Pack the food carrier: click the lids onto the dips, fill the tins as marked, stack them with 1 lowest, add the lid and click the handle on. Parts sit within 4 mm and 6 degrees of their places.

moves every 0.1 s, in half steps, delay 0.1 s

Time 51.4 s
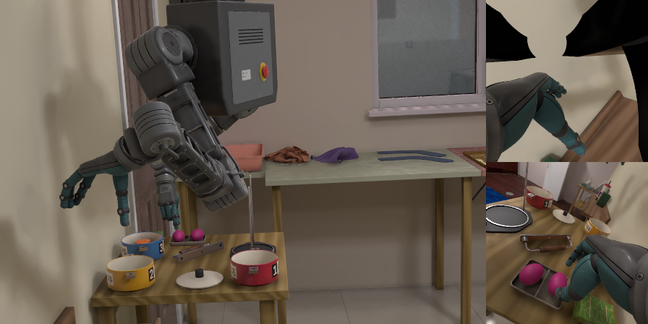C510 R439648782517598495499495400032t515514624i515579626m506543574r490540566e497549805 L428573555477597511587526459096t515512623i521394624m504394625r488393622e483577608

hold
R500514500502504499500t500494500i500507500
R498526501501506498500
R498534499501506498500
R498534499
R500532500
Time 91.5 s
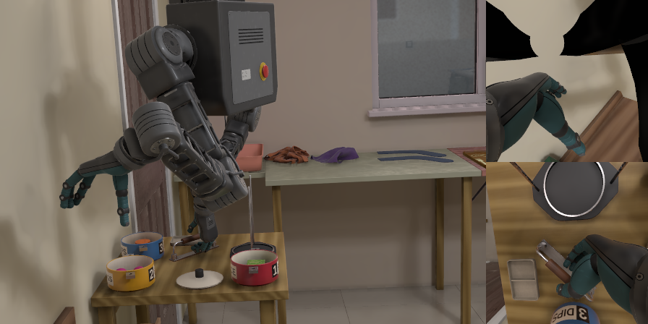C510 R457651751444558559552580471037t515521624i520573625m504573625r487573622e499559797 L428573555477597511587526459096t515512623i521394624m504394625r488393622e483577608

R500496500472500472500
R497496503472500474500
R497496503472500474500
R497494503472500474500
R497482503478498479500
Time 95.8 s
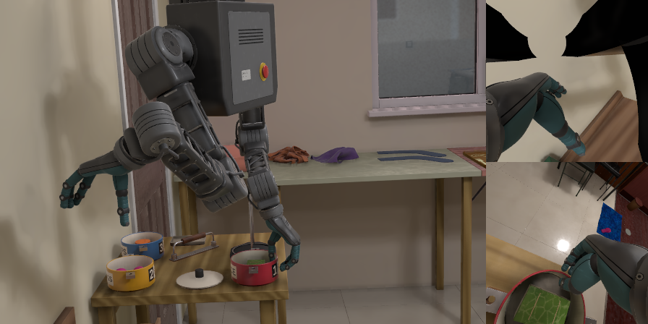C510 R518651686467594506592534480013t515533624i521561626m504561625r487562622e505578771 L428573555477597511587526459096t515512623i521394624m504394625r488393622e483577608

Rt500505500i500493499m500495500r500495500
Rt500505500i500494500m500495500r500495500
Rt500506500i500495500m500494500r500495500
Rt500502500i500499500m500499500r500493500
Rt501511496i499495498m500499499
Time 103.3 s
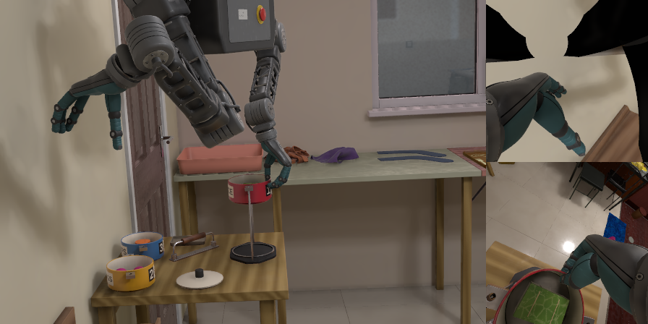C510 R517609741463593505591538483000t515539624i520554625m505554625r488546620e522502809 L428537555477597511587526459096t515512623i521394624m504394625r488393622e483541608

R500572500499500502500
R500586500
R498592501
R500592500
R498588501499500502500
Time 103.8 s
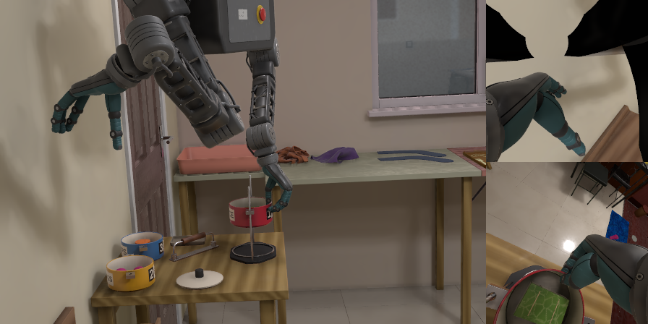C510 R517631741462593504591538483000t515539624i520554625m505554625r488546620e516516802 L428537555477597511587526459096t515512623i521394624m504394625r488393622e483541608

R500572500
R501552502
R501534502
R501522502
R498516501
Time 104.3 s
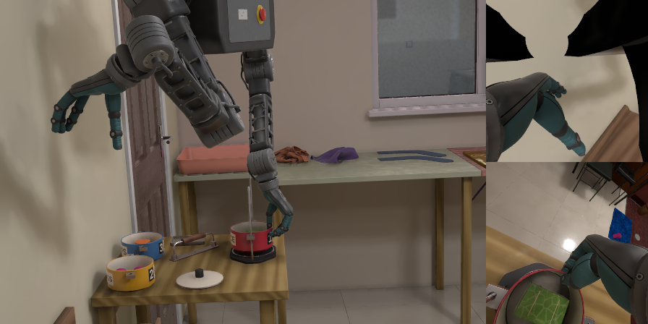C510 R517647741462592504591538482000t515539624i520554625m505554625r488546620e512524796 L428537555477597511587526459096t515512623i521394624m504394625r488393622e483541608

R500514500
R500508500
hold
hold
hold
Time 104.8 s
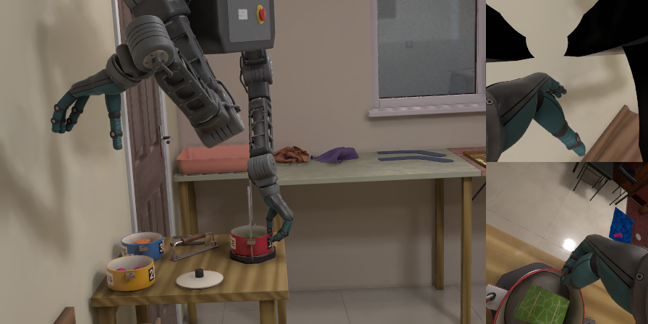C510 R517650741462592504591538482000t515540624i520553625m505554625r488546620e512525795 L428537555477597511587526459096t515512623i521394624m504394625r488393622e483541608

R500500500
hold
R500500500501500502500t501521491m500494497
R500500500500500500500t500510496i500492497m500497499
Rt500499500i500501500m500501500
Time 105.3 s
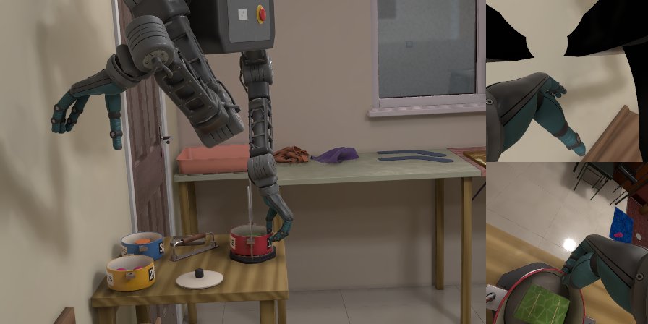C510 R517650741462592504591538482000t515539624i520553625m504553625r488546620e512525795 L428537555477597511587526459096t515512623i521394624m504394625r488393622e483541608

R500498500t500498500i500503500m500503500r500503500
Rt500496500i500504500m500505500r499505500
R500488500t500492500i500509500m500509500r500513501
R500472500500498500500r500510501
R501448502500496500500t500496500i501505500r500510501
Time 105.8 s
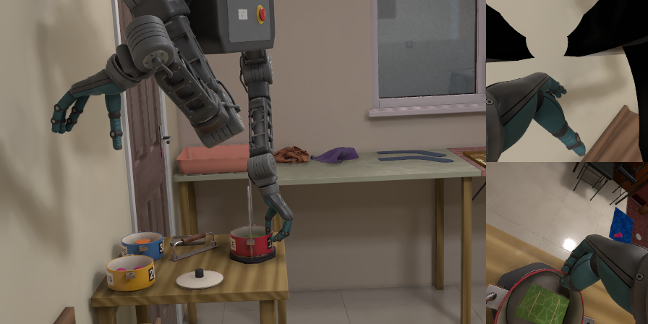C510 R517648740462592504591538483013t515532624i520561625m504561625r487555620e512524796 L428537555477597511587526459096t515512623i521394624m504394625r488393622e483541608

R498424501500494500500r500507501
R490408503502492499500e507448540
R476402502501490498500
R448416506501490498500
R422442509500488500500
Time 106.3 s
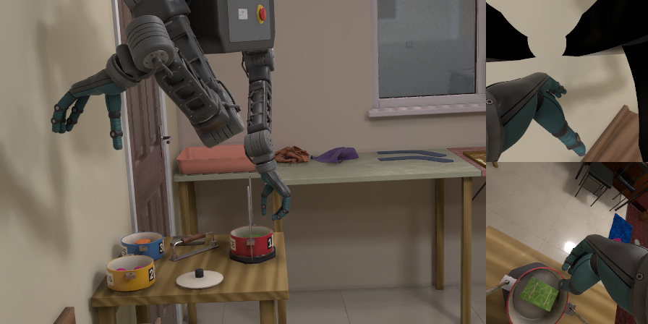C510 R514626741463593502592537489019t515530624i521563625m504564625r487563622e514511805 L428537555477597511587526459096t515512623i521394624m504394625r488393622e483540608

R401472508500488500500
R392498509502490499500
R393514502502492499500 L500500500
R395520495499492498500
R396522483499492498500
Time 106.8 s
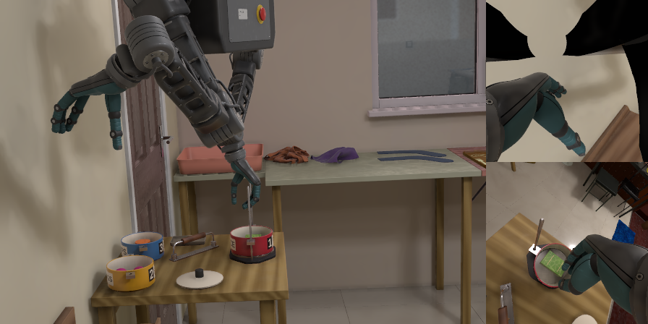C510 R488623743463593499593537498019t515530624i521563625m504564625r487564622e500513805 L428537555477597511587526459096t515512623i521394624m504394625r488393622e483540609

R398524470502492499500
R406524453500492500500
R413522441500492500500
R421522430500492500500
R428522424502492499500
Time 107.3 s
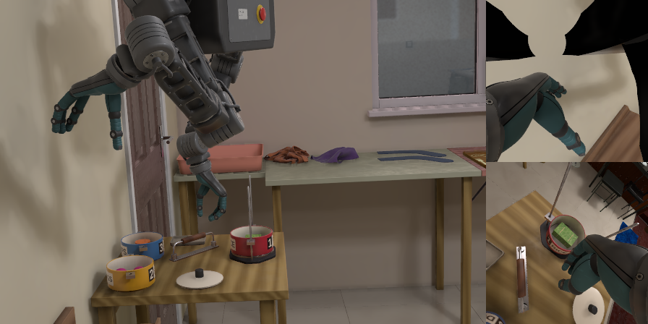C510 R463630732464593496593536505019t515530624i521563625m504564625r487564622e481523793 L428537555477597511587526459096t515512623i521394624m504394625r488393622e483540609

R431522421501492498500
R430522419499492498500
R432522419500492500500
R432522419500492500500
R435520422500492500500
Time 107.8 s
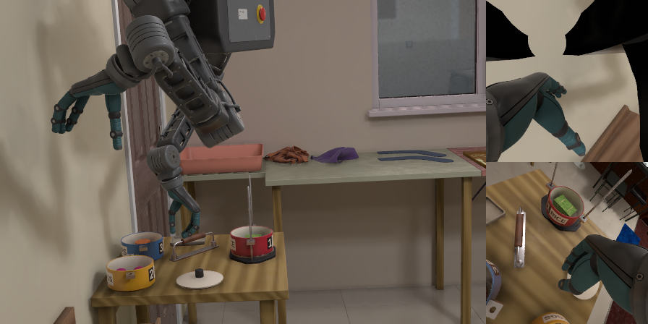C510 R445636711465594494593535512019t515530624i521563625m504564625r487564622e466532771 L428537555477597511587526459096t515512623i521394624m504394625r488393622e483540609

R437518428500494500500
R449514441500496500500
R466510458500496500500
R482506478
hold
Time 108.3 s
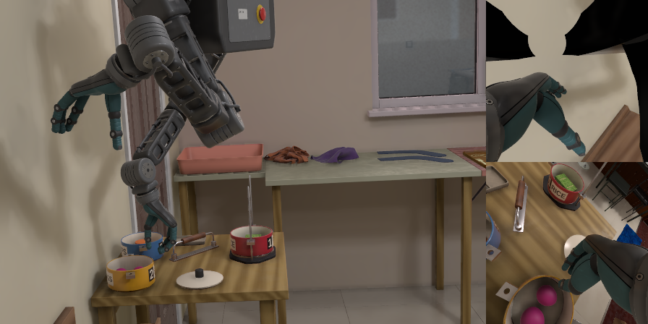C510 R432640695466594492592535516019t515530624i521563625m504564625r487564622e459534754 L428537555477597511587526459096t515512623i521394624m504394625r488393622e483540609

hold
hold
R500502500
R500514500
R502524499
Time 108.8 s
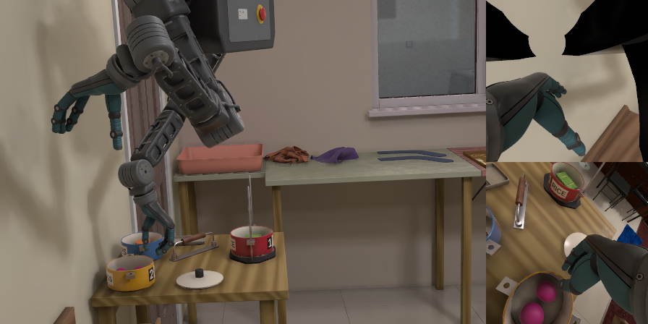C510 R431640695466594492592535516019t515530624i521563625m504564625r487564622e459534753 L428537555477597511587526459096t515512623i521394624m504394625r488393622e483540609

R501530498
R501530498500498500500
R502530499
R500530500500500500500
R500528500
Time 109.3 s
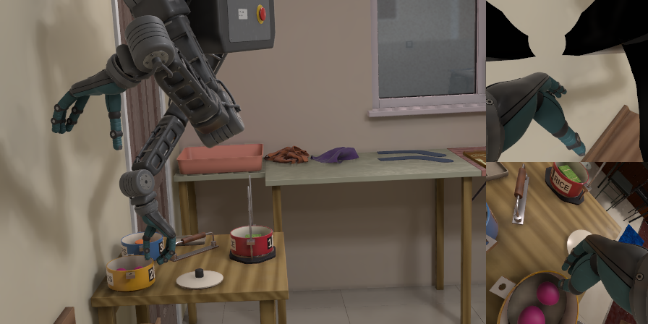C510 R431648695466594492592535517019t515530624i521563625m504564625r487564622e461537747 L428537555477597511587526459096t515512623i521394624m504394625r488393622e483540609

R500522500e513512478
R500512500e513510488
R502506501
hold
hold
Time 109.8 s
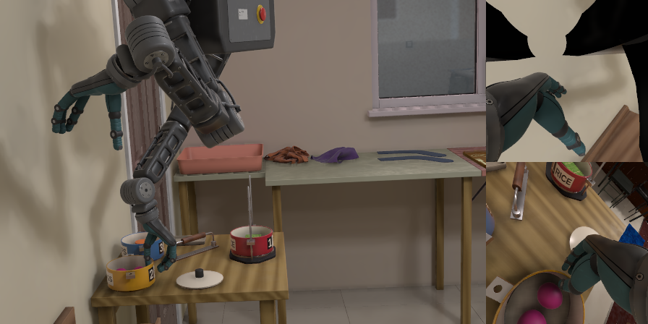C510 R431652695466594492592535517019t515530624i521563625m504564625r487564622e463538744 L428537555477597511587526459096t515512623i521394624m504394625r488393622e483540608

Rt500506500i500495500m500496500r500495500
hold
Rt500505500i500495500m500496500r500495500
Rt500505500i500495500m500496500r500495500
Rt500504500i500495500m500496500r500495500
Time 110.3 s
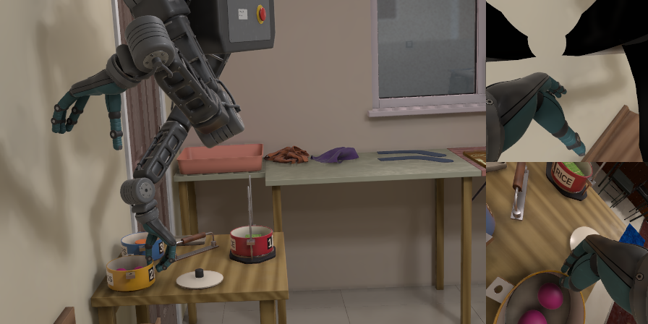C510 R432652695466594492592535517007t515536625i521557625m504559625r487557622e463538744 L428537555477597511587526459096t515512623i521394624m504394625r488393622e483540608

Rt500501500i500495500m500496500r500495500
Rt500499500i500495500m500496501r500495500
Ri500499499m500496500
Rt500503499i500498499m499500500r500496500
Rt501514495i499493497m500499498
